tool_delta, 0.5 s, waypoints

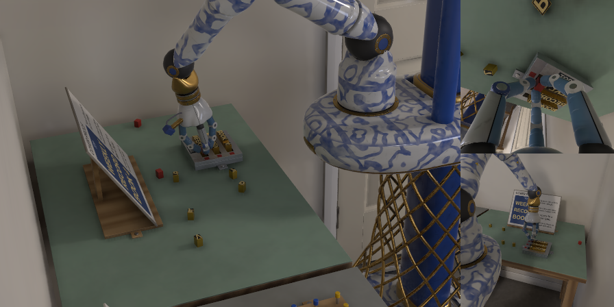R -110 937 1676, 18 98 11, -32 -5 95, 13, tips 0 -12 145, 14 6 146, -15 6 147. Base. Camera 990, -2 50 87, 100 5 0

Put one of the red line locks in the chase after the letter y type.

R504501508499506500487t500500500i495500498m506499498
